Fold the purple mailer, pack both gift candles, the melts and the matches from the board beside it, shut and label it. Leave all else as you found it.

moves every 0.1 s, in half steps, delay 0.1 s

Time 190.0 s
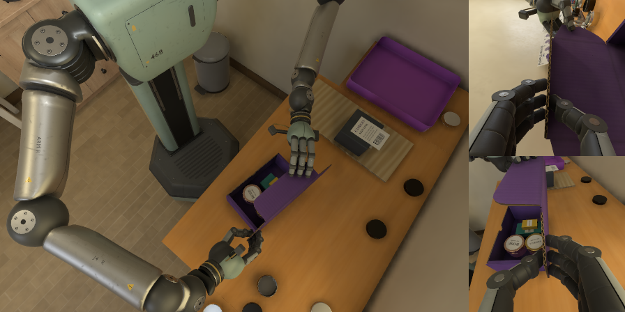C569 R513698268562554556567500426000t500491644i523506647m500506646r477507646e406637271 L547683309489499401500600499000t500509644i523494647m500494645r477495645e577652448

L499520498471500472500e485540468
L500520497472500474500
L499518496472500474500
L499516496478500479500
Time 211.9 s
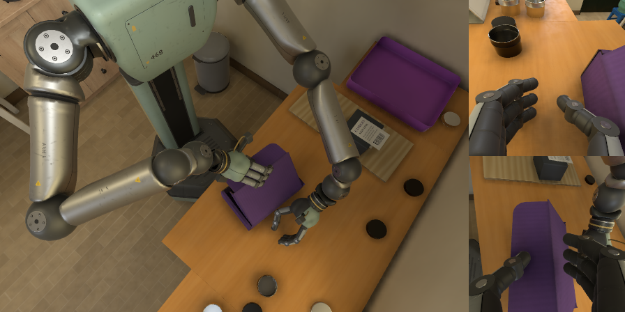C569 R518691316566573515558463427044t500468645i523530646m500530646r477530647e404651275 L538728273438562451438500579025t500523645i523479647m500480647r477479646e553651372

R491526512489500493500
R495528509487500490500
R498530504485500487500
R502528499482500486500
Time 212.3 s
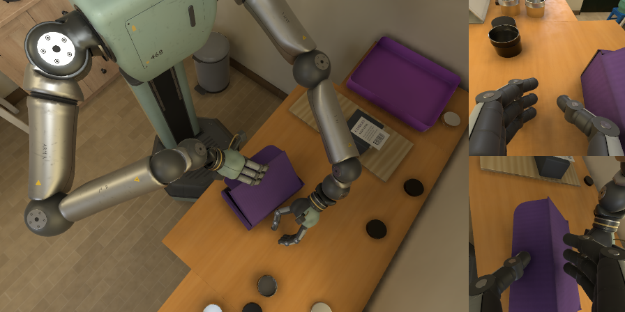C569 R517697318571570510555454430044t500468645i523530646m500530646r477530647e398656278 L538728273438562451438500579025t500523645i523479647m500480647r477479646e553651372

R505526496482500486500t500501500
R506528495480500485500
R505528493480502485500
R502516496487502490500
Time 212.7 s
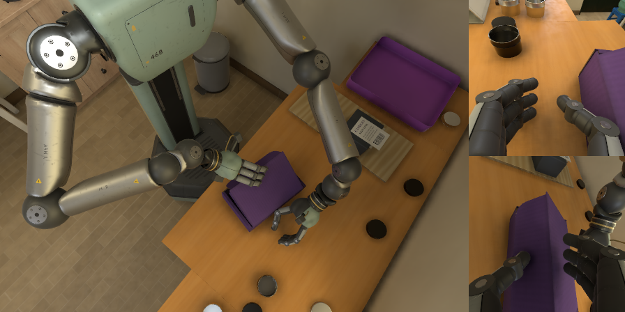C569 R518703318577563502550440437045t500468645i523530646m500530646r477530647e391663283 L538728273438562451438500579025t500523645i523479647m500480647r477479646e553651372

R500506497
hold
hold
Rt500502500
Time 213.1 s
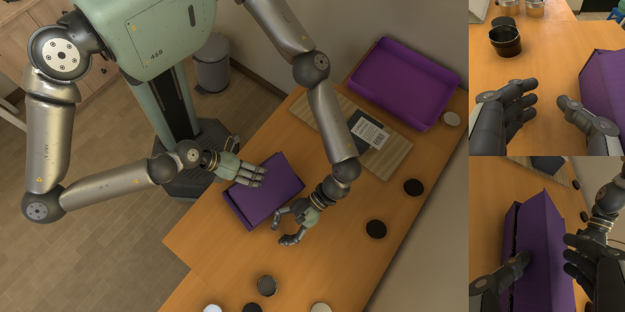C569 R518706317580560498547435440045t500468645i523530646m500530646r477530647e388666285 L538728273438562452438500579025t500522645i523479647m500480647r477479646e553651372

R503500498
R508506494500502500500
R509514493501502502500
R508518497500502500500 Lt500501501
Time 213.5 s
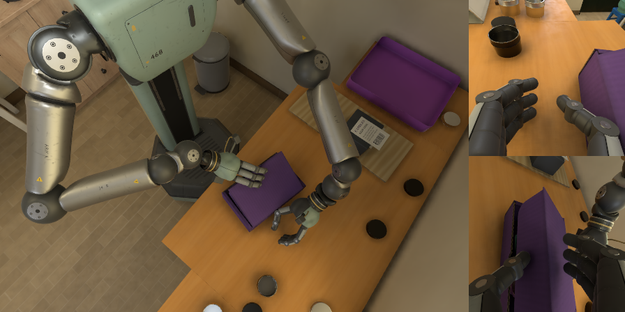C569 R518706317580560498547435440044t500468645i523530646m500530646r477530647e388666286 L538728273438562452438500579025t500522645i523479647m500480647r477479646e553651372

R503520500
R500522503504500502500
R501518502509500508500
R503510500 Lt500501500
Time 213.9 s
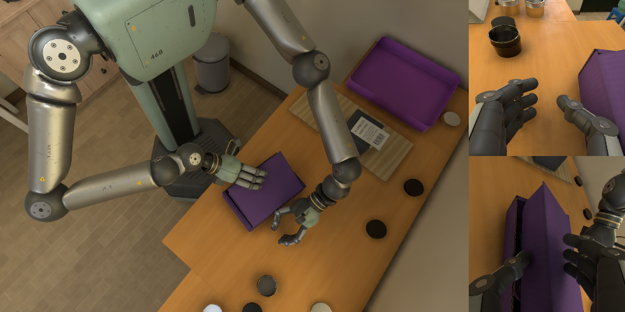C569 R518711317579561498547437439044t500468645i523530646m500530646r477531647e388668287 L538728273438562452438500579025t500523645i523479647m500480647r477479646e553651372

R503504500r500498500
Rt500503500r500497500
hold
Rr500496499 Lt500501499
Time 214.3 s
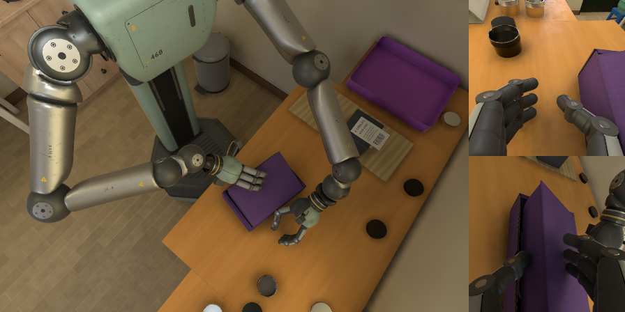C569 R518712317577563500549440437046t500467645i523530646m500530646r477532647e390668286 L538728273438562452438500579025t500523645i523479647m500480647r477479646e553651372

R503498500508500504500t500504499r500495499
R504494502520500512500
R503492500528500519500t500505499r500494500e545472473
R504492499530500522500t500504499r500497500
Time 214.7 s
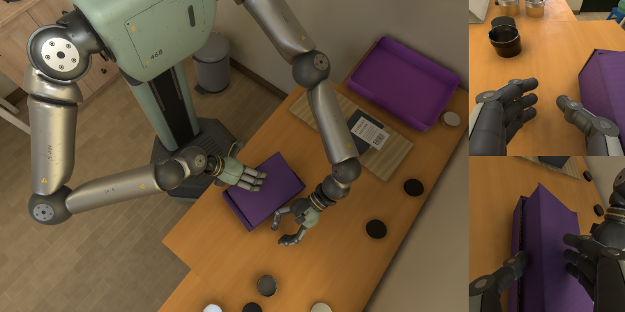C569 R518712317574567506552448432046t500467645i523530646m500530646r477533646e392666285 L538728273438562452438500579025t500522645i523479647m500480647r477479646e553651372

R504494499531500524500t500506499i500498500m500498500
R504494499533500525500t500507499i500497500m500497500
R503496500533500525500
R503500500533500525500t500505499
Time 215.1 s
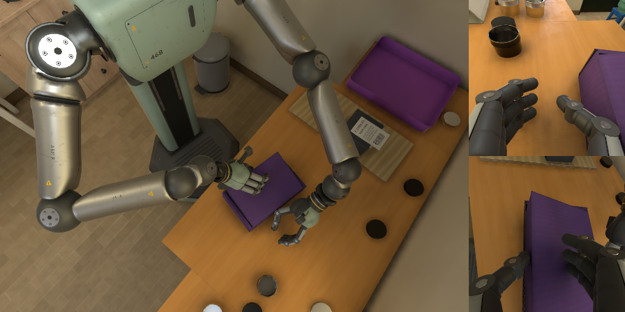C569 R518711317562576521559473424042t500469645i523528646m500528646r477533647e401661280 L538728273438562452438500579025t500522644i523479647m500480647r477479646e553651372

R502504499531500524500t500505499i500499500m500499500r500495500 Lt500502501
R503506500529500521500t500504499r500495500
R500508503522500516500t500497500i500503500m500503500r500497500
R498508504514500512500t500496501r500497500 L498496504t500499500
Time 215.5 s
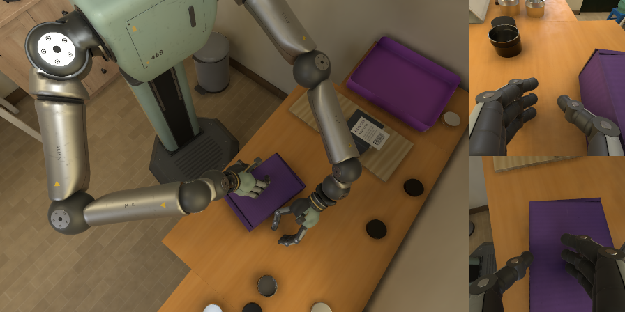C569 R519712316549579537561499421037t500473644i523527646m500527646r477532647e409659279 L538728273438562452438500579026t500524645i523479647m500480647r477479646e553651372

R500508503508500507500 Lt500499500
R498510504
R498512504r500497500
R498506504501500502500
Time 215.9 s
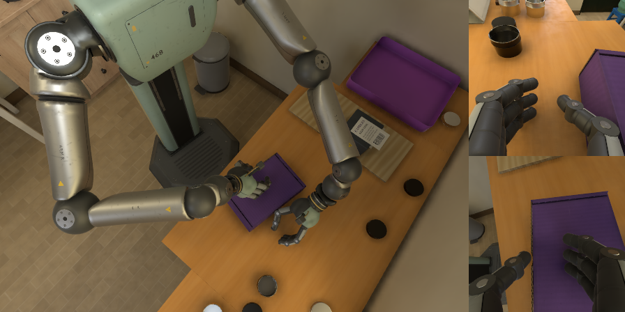C569 R518714317546579541561505421043t500469645i523530646m500530646r477531647e411659279 L538728273438562451438500579026t500523645i523479647m500480647r477479646e553651372

R500502503r500497500
hold
hold
R498458504t500504500i500497500m500497500r500496500 L512458503
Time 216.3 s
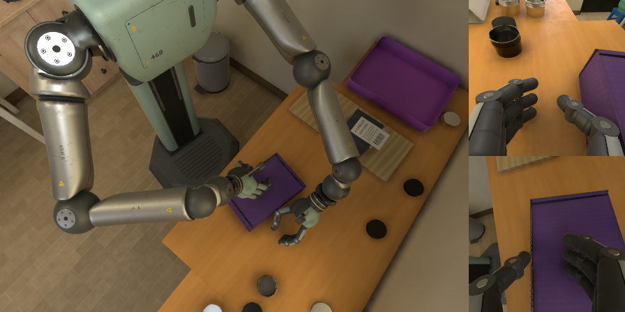C569 R519714316546579541561505421044t500469645i523530646m500530646r477530646e412659279 L538728273438562451438500579026t500523645i523479647m500480647r477479646e553651372

R494416502500498500500t500505500i500495500m500495500r500495500 L529418505500498500500
R479410493496490495500t500505500r500495500 L540404522
R460434485493482491500t500505500i500495500m500495500r500495500e468460482 L540414542
R446460474492474486500t500505500i500495500m500495500r500496500 L542418554497500500500
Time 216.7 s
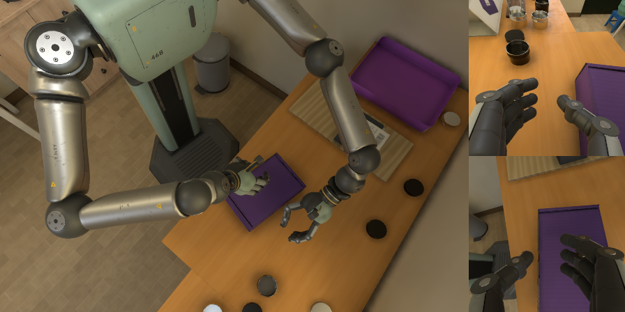C569 R515700315546579542565503424035t500473645i523526646m500526646r477524646e411654276 L545713275439562451437500578026t500523645i523479647m500480647r477479646e561646378

R438482467490470485500t500501500i500500501m500501500r500500501 L540428560496500498500
R434492465489468486500t500506498i500498499m500498499r500497499 L542444574495500494500
R437494468489470486500t500501500i500499500m500499500r500499500 L539460586492500493500
R438496470489470486500t500503499i500498499r500498499 L540472593490500490500e543500606
